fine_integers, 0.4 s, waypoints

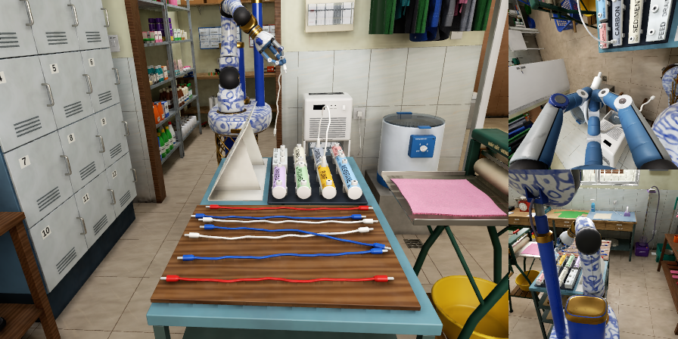R 334 259 1218, 14 65 -75, -60 -54 -59, 0, tips 0 -9 148, 2 1 145, -7 6 148. Base. Camera 1889 201 1345, -93 -5 -37, -4 100 -4
33367,25862,121797,-22671,8347,1338,0,0,-902,14787,240,149,14502,-733,610,14784,0,0,0

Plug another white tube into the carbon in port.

33415,25895,121775,-22702,8336,1328,389,0,543,13990,-1007,-593,13645,948,-590,13580,409,1254,-6
